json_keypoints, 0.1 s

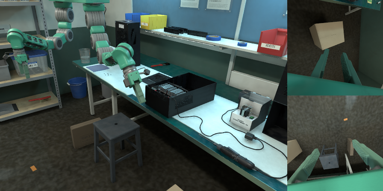R 470 77 969, 0 0 -100, 0 -100 0, 104. L 226 957 1011, 2 58 -82, 45 72 52, 36. Base. Camera 799 1557 1454, -62 -65 -44, -72 69 1
{"right": {"points": [470.1, 77.3, 1089.0, 470.2, 139.4, 969.0, 470.2, 15.4, 968.9]}, "left": {"points": [223.5, 887.4, 1109.3, 238.4, 976.8, 1025.8, 213.0, 936.4, 996.7]}, "base": [0.0, 0.0, 0.000]}

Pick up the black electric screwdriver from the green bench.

{"right": {"points": [470.0, 77.4, 1088.9, 470.1, 139.4, 968.9, 470.1, 15.4, 968.9]}, "left": {"points": [199.8, 907.6, 1112.3, 214.3, 1000.3, 1032.4, 180.9, 964.9, 1004.9]}, "base": [-0.1, 0.0, 0.000]}
